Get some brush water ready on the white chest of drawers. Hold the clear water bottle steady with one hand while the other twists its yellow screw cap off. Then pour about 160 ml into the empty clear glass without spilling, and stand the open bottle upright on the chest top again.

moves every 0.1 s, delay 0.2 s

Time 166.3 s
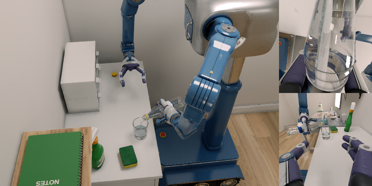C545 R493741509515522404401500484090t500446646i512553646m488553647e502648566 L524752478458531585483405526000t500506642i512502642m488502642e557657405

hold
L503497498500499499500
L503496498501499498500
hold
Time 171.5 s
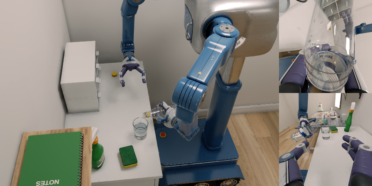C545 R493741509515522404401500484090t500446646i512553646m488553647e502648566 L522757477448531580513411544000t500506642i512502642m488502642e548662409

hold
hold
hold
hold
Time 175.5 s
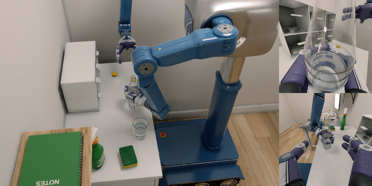C545 R488730541515522404401500484090t500446646i512553646m488553647e501637602 L484754508427506568568497573000t500506642i512502642m488502642e511672466

Lt500488492i500492505m500495503
Lt500521502i500480506m500481505
Lt500527504i500477507m500477507
Lt500531505i500473507m500473507
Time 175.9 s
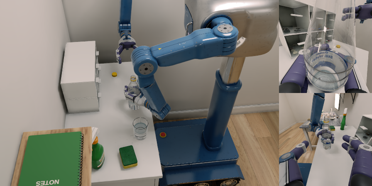C545 R488730541515522404401500484090t500446646i512553646m488553647e501637603 L484754508427506568568497573000t500506641i512498644m488498643e511672466

Lt500532501i500475504m500474504
Lt500526499i500481500m500480500
Lt500514499i500486497m500484497
Lt500504500i500486496m500485496
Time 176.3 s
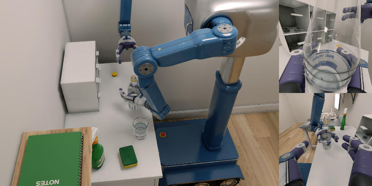C545 R488730541515522404401500484090t500446646i512553646m488553647e501637603 L484754508427506568568497573059t500544646i512467652m488468651e511672466

Li500487496m500488497
Li500491498
hold
hold
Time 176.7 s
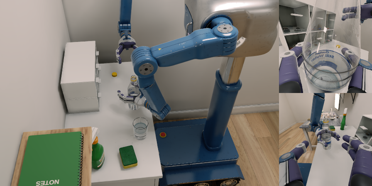C545 R488730541515522404401500484090t500446646i512553646m488553647e501637603 L484754508427506568568497573084t500552645i512452647m488451647e511672466

L506499497
L512498492
L520496484
L527495477
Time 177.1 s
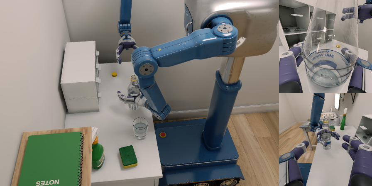C545 R488730541515522404401500484090t500446646i512553646m488553647e501637603 L485754507427506568568497573086t500552645i512449647m488449647e511672465

L532492473
L532489472
L529485475
L525483479
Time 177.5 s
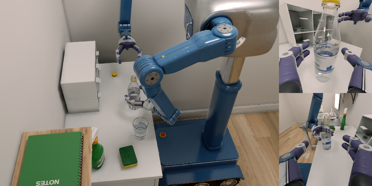C545 R488730541515522404401500484090t500446646i512553646m488553647e501637603 L494752499427506568568497573086t500552645i512449647m488449647e515672452

L517487486
L511491491
L506496496
L503498499
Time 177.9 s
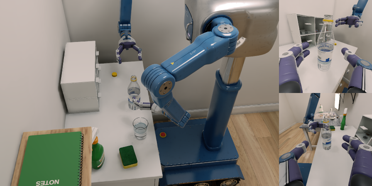C545 R488730541515522404401500484090t500446646i512553646m488553647e501637603 L504745489427506568568497573086t500552645i512449647m488449647e523668434

hold
hold
hold
hold
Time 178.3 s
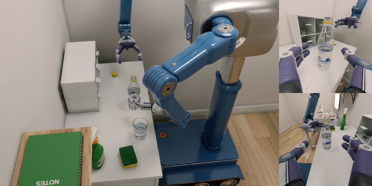C545 R488730541515522404401500484090t500446646i512553646m488553647e501637603 L505745489427506568568497573086t500552645i512449647m488449647e525667431

hold
hold
hold
hold
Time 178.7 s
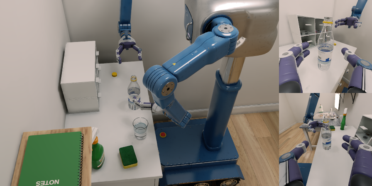C545 R488730541515522404401500484090t500446646i512553646m488553647e501637603 L505745489427506568568497573086t500552645i512449647m488449647e525667431

hold
hold
hold
hold
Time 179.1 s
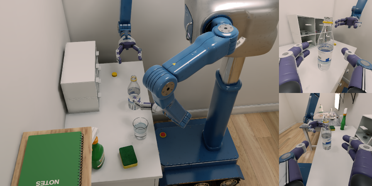C545 R488730541515522404401500484090t500446646i512553646m488553647e501637603 L505745489427506568568497573086t500552645i512449647m488449647e525667432

hold
hold
hold
hold
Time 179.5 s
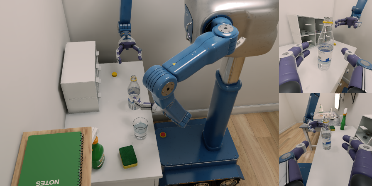C545 R488730541515522404401500484090t500446646i512553646m488553647e501637603 L505745489427506568568497573086t500552645i512449647m488449647e525667432

done
